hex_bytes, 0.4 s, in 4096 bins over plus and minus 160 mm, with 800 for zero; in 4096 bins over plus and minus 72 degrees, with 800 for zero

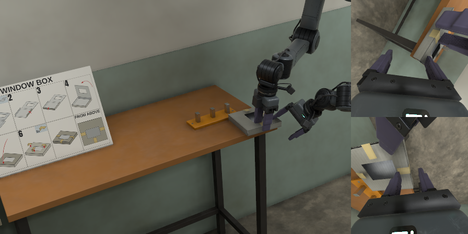R 232 874 1619, -14 99 6, 37 11 -92, 46. L 318 912 1654, -64 66 40, -56 -75 35, 87. Base. Camera 1709, -4 45 89, 100 9 0

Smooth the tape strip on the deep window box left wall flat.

8067D9770800800800817800800800800800800169800800800
